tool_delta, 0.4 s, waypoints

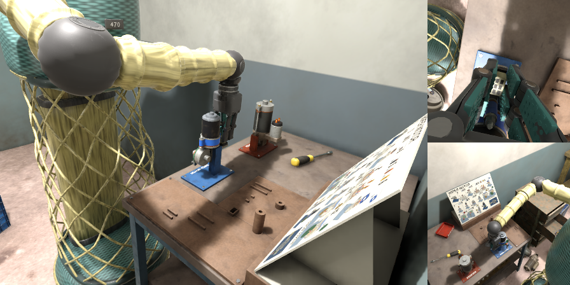R 59 368 830, 0 100 0, 75 0 -66, 15. Base. Camera 490, 3 43 90, 100 -6 0

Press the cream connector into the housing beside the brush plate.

R500500508500500500485
